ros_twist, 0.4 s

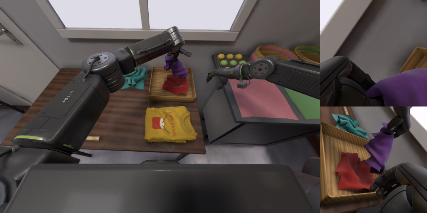R 512 -275 931, 9 8 -99, 74 67 12, 50, tips 13 8 104, 17 71 105, 3 71 105, -10 71 102, -23 72 92. L 682 -81 948, 11 8 -99, -95 30 -9, 0, tips 15 -31 104, 19 -44 106, 4 -42 106, -11 -39 102, -23 -40 92. Base. Head 0 58. Camera 123 -2 1336, 53 0 -85, 0 -100 0

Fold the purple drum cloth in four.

right_twist: {linear: {x: -0.026, y: -0.006, z: -0.003}, angular: {x: 0.00, y: 0.01, z: -0.02}}
right_gripper: {position: 0.051}
right_thumb: {thumb_x: 0.000, thumb_y: 0.000, thumb_z: 0.000}
right_index: {index_x: 0.000, index_y: 0.000, index_z: 0.000}
right_middle: {middle_x: 0.000, middle_y: 0.000, middle_z: 0.000}
right_ring: {ring_x: 0.000, ring_y: 0.000, ring_z: 0.000}
right_little: {little_x: 0.000, little_y: 0.000, little_z: 0.000}
left_twist: {linear: {x: 0.004, y: -0.029, z: 0.014}, angular: {x: 0.27, y: -0.06, z: -0.18}}
left_gripper: {position: 0.000}
left_thumb: {thumb_x: 0.000, thumb_y: 0.000, thumb_z: 0.000}
left_index: {index_x: 0.000, index_y: 0.000, index_z: 0.000}
left_middle: {middle_x: 0.000, middle_y: 0.000, middle_z: 0.000}
left_ring: {ring_x: 0.000, ring_y: 0.000, ring_z: 0.000}
left_little: {little_x: 0.000, little_y: 0.000, little_z: 0.000}
cmd_vel: {linear: {x: 0.000, y: 0.000}, angular: {z: 0.000}}
head: {pan: 0.00, tilt: 0.00}
